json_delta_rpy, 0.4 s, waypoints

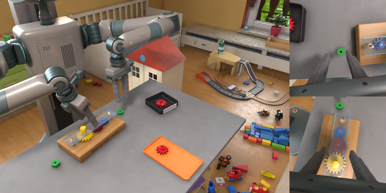R 515 -70 107, -8 36 -93, 97 25 1, 70. L 448 147 94, 11 -3 -99, 27 -96 6, 48. Base. Camera 1262 -381 738, -64 53 -55, 64 77 -1

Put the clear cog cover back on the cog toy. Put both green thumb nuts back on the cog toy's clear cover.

{"right": {"position": {"x": 25.7, "y": -115.6, "z": 16.4}, "rotation": {"roll": -13.8, "pitch": -5.8, "yaw": 20.8}}, "left": {"position": {"x": 0.4, "y": -7.6, "z": -7.7}, "rotation": {"roll": -1.8, "pitch": 5.0, "yaw": 58.7}}}
